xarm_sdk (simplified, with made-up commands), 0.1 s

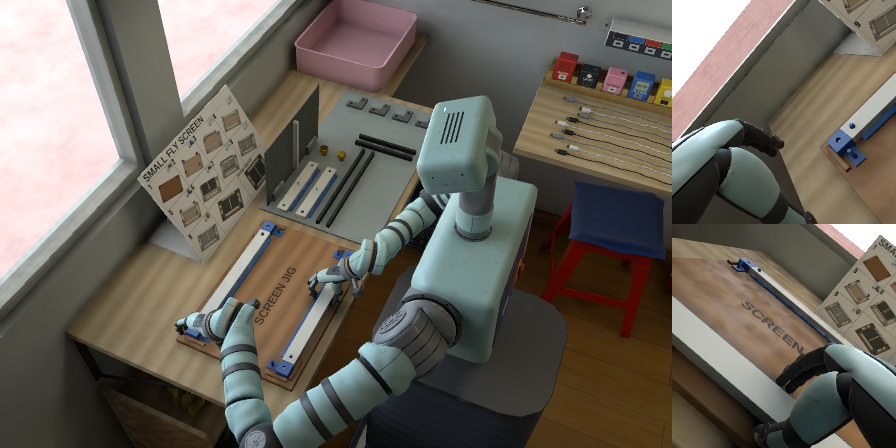R 344 -20 31, 3 19 -98, 100 3 4, 44, tips 12 12 105, 18 67 105, 3 70 106. L 516 253 130, 10 -1 -99, -99 0 -10, 81, tips 13 10 103, 18 -89 104, 3 -90 105. Base. Camera -80 824 1384, 28 -60 -75, -91 -42 0
right.set_servo_cartesian([344.1, -20.1, 31.5, 177.7, -10.7, 92.4])
right.set_gripper_position(466)
right.move_thumb(12.1, 11.7, 104.5)
right.move_index(17.7, 66.9, 105.0)
right.move_middle(3.3, 70.2, 105.7)
left.set_servo_cartesian([515.8, 252.8, 130.2, -174.1, -0.4, -90.0])
left.set_gripper_position(850)
left.move_thumb(12.7, 10.4, 103.3)
left.move_index(17.8, -89.1, 104.3)
left.move_middle(3.5, -89.6, 105.2)
base.move(0.0, 0.0, 0.0)

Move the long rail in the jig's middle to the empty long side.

right.set_servo_cartesian([344.1, -19.9, 33.1, 177.7, -10.6, 92.4])
right.set_gripper_position(457)
right.move_thumb(12.2, 11.6, 104.5)
right.move_index(17.7, 67.1, 104.9)
right.move_middle(3.2, 67.1, 105.8)
left.set_servo_cartesian([515.6, 253.0, 130.1, -174.1, -0.5, -90.0])
base.move(0.0, 0.1, 0.0)
